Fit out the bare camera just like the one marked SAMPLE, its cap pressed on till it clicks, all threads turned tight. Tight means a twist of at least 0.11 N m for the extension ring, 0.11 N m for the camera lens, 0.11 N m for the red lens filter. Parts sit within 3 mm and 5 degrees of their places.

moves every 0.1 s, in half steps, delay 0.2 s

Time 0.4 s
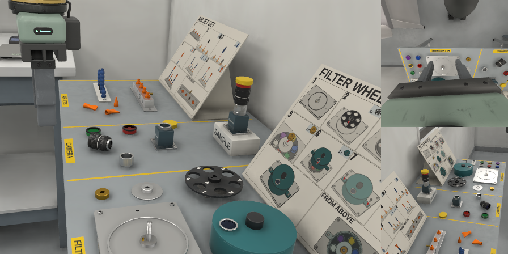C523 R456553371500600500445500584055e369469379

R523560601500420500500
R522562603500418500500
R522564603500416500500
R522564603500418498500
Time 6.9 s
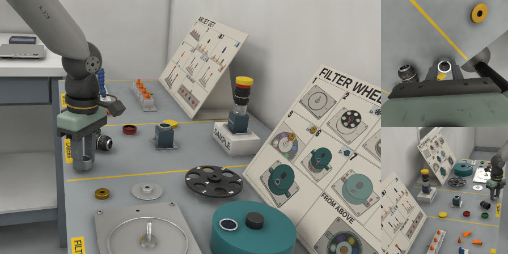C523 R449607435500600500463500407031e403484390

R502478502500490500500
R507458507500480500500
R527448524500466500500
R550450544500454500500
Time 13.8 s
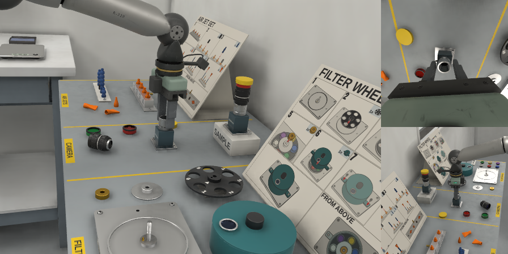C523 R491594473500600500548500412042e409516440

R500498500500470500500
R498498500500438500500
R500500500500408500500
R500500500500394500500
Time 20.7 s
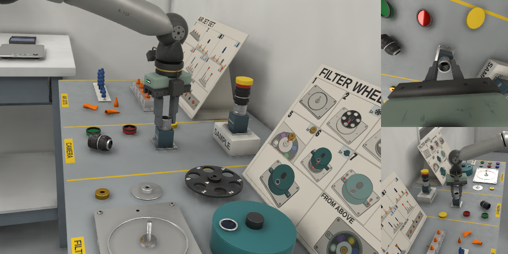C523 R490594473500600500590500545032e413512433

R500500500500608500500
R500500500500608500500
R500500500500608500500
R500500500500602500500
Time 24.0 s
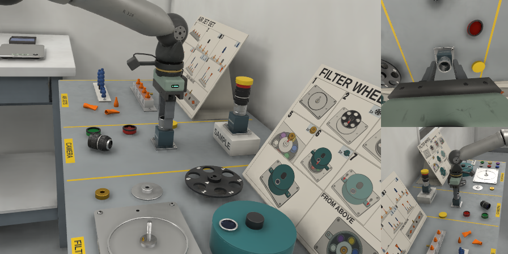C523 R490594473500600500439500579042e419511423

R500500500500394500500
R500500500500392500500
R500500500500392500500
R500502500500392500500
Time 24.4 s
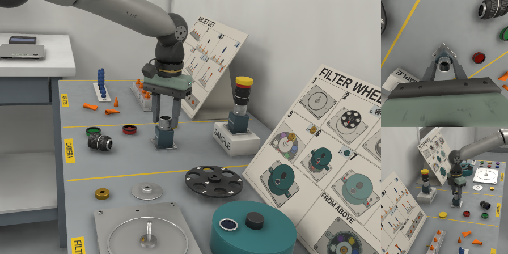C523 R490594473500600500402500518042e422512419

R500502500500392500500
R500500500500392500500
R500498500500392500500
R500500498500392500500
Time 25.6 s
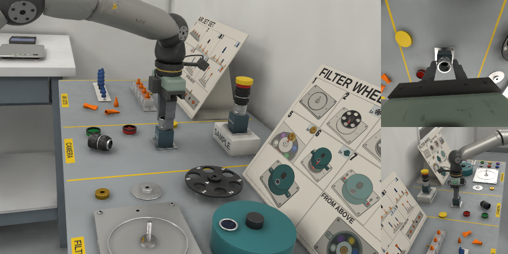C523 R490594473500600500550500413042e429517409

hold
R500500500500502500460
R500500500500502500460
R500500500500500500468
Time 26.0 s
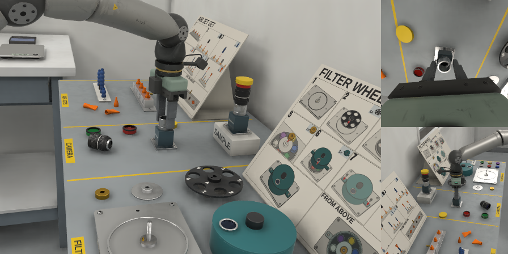C523 R490594473500600500552500414032e429517409

hold
R500500500500502500500
R500500500500514500500
R500500500500534500500
R500500500500566500500
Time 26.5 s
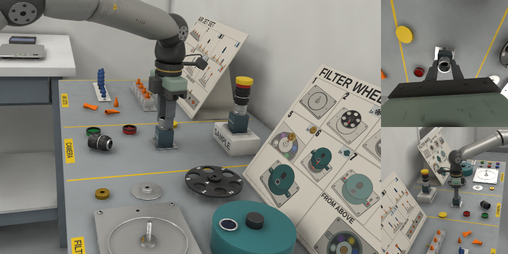C523 R490594473500600500547500412032e429517410

R500500500500594500500
R500500500500606500500
R500500500500608500500
R500500500500608500500
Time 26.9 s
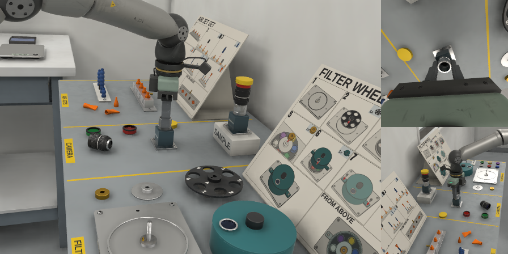C523 R490594473500600500484500401032e427515412

R500500500500608500500
R500500500500606500500
R500500500500608500500
R500500500500608500500
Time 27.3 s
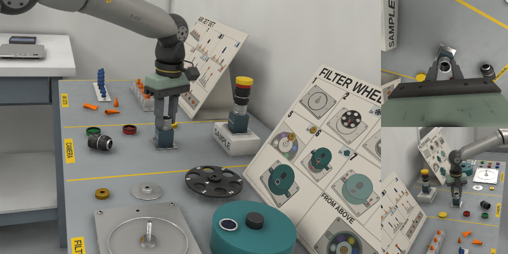C523 R490594473500600500417500445032e424513416

R500500500500608500500
R500500500500608500500
R500500500500608500500
R500500500500608500500
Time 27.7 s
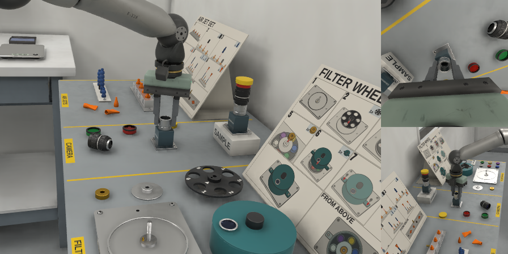C523 R490594473500600500403500525032e421512420

R500500500498606500500
R500500500498606500500
R500500500500608500500
R500500500500608500500
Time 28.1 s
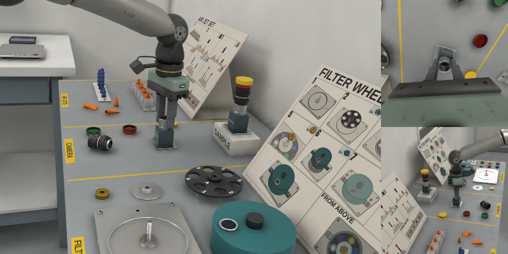C523 R490594473500600500454500589032e418511424

R500500500500608500500
R500500500500608500500
R500500500500608500500
R500500500500608500500
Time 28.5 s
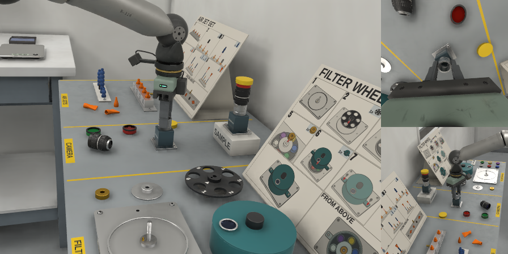C523 R490594473500600500535500594032e415511429

R500500500500608500500
R500500500500608500500
R500500500500608500500
R500500500500608500500
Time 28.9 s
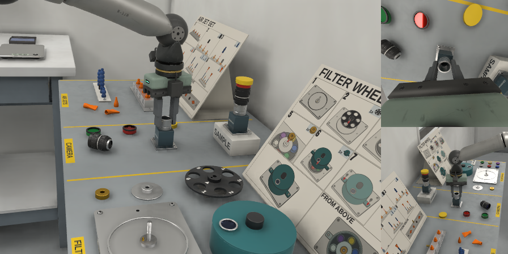C523 R490594473500600500593500537032e413512433

R500500500500608500500
R500500500500608500500
R500500500500602500500
R500500500500576500500
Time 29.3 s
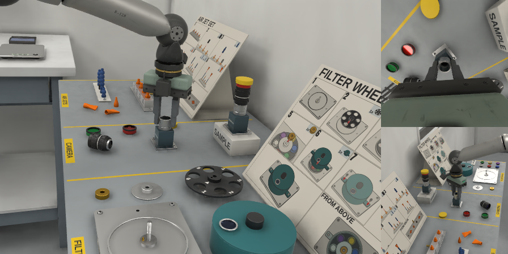C523 R490595473500600500585500448032e410514437

R500500500500548500500
R500500500500524500500
hold
hold
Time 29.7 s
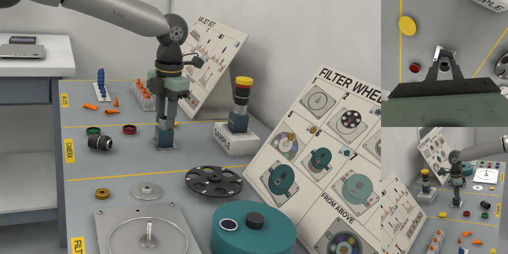C523 R490594473500600500566500424031e409515439

R500500500500502500529
hold
hold
hold
hold
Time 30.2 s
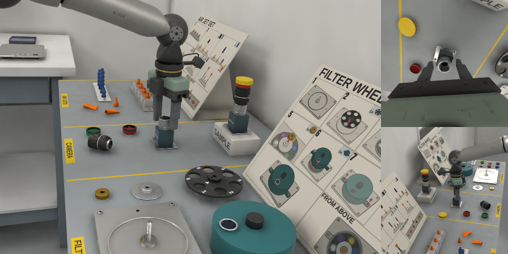C523 R490594473500600500565500424060e409515439

hold
R500480500500484500500
R496460497500462500500
R485452494499440496500
R471456489493422491500
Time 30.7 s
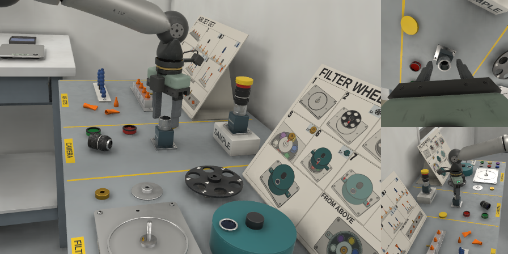C523 R490589473501600500579499438060e409513438

R452476486490414486500
R440500482487412482500
R432514479481414481500
R429518477476416482500
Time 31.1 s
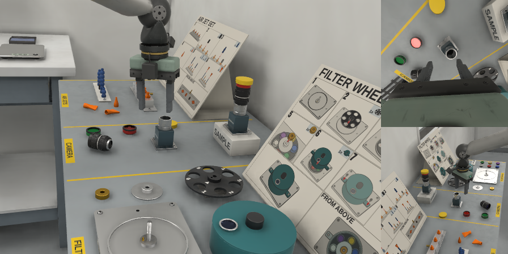C523 R479585469514599496599486500060e397498434

R429518477472416483500
R429518477470418485500
R428518479466420487500
R433516477464424486500
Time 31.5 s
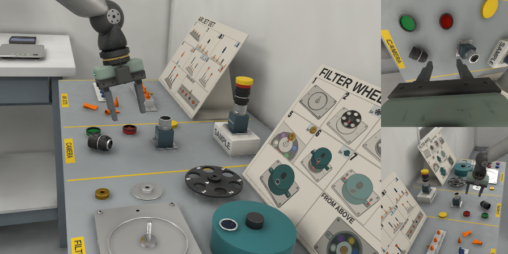C523 R465589465530595490580480557060e381486430

R442516481467436489500e453480491
R454516485471448493500e466488495
R471516491478464497500
R486516498488480500500
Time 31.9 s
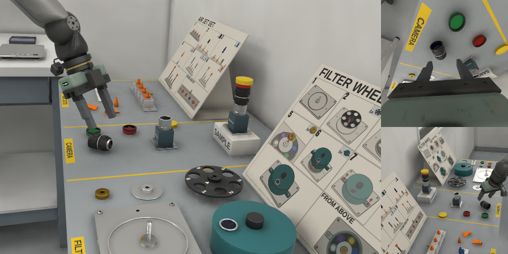C523 R451593460545588486536496593060e370481428

R498512498494492501500
hold
R500502500
R500500500500500500500
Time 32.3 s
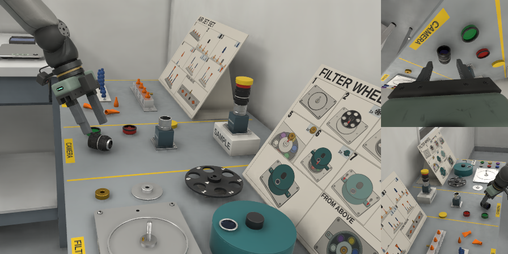C523 R450595460546588485530500595060e370482429

R500500500
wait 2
R504514499
R511530498
R515540496
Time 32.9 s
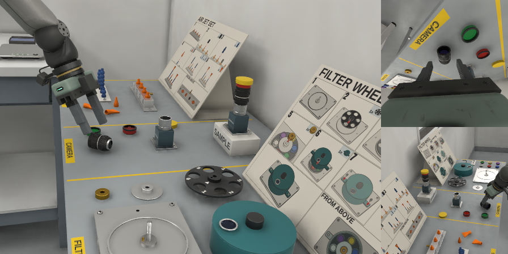C523 R450596460546588486530500595060e370483430

R515540494
R513534496
R509524497
R504512499
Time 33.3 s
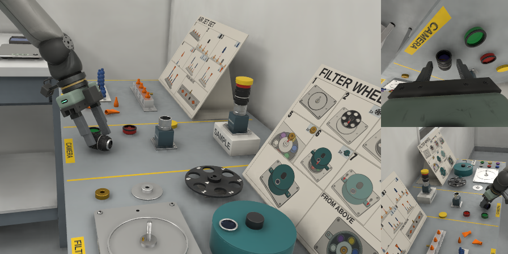C523 R453604459546588485530500595060e374487436

hold
hold
R500500500500500500460
R500500500500500500460
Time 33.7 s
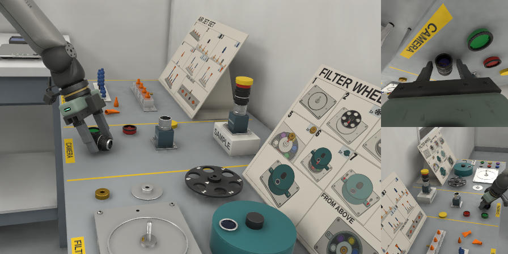C523 R454606459546588485530500595060e374488437

R500500500500500500460
R500500500500500500490
R500496500498496500490
R500480500489480502490
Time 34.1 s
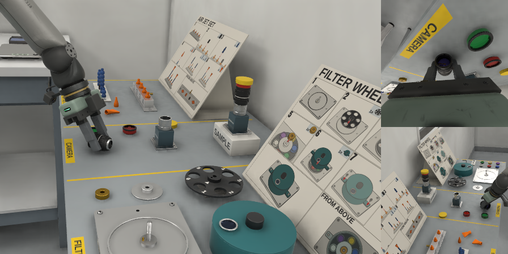C523 R454607459546588485530500595037e374488437

R504462501479460507500
R514450504462440508500
R527446508448426508500
R541454512440424509500
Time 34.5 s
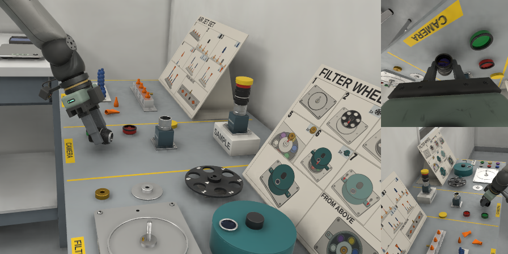C523 R455599459547587484501518598037e375485431

R550464516434428508500
R556470519432430510500
R556470519429432511500
R558470517429434515500
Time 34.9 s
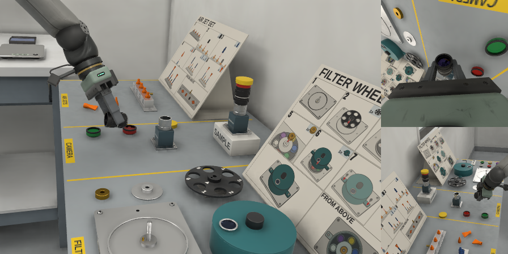C523 R467589463554578469444561556037e381488432

R556470519426436517500
R556468517424440520500
R556468519423444524500
R556468519423448526500
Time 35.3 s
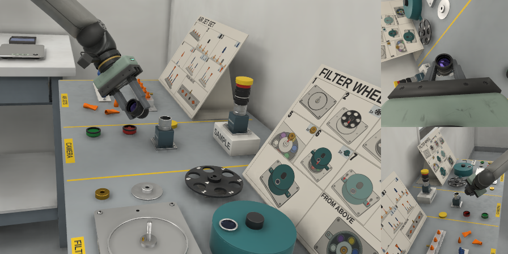C523 R478583467561566457425566494037e388496438

R554472519423450528500
R546488515424454531500
R537506512432460532500
R519514507456472525500
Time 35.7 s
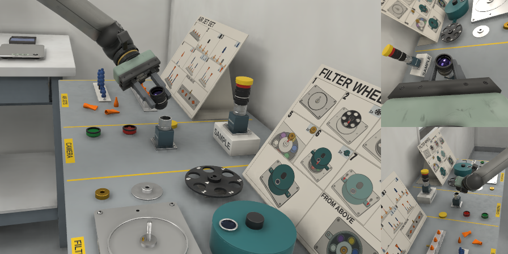C523 R491579471567550445429520432037e396506444

R506518503477484515500
R500512500491492507500
R500506500495496503500
hold
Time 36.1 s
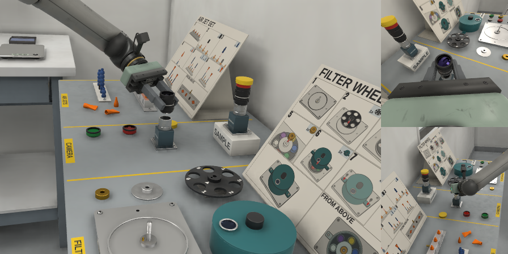C523 R493581471568548444436501423037e398511446

hold
hold
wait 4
R500516500
R500528502
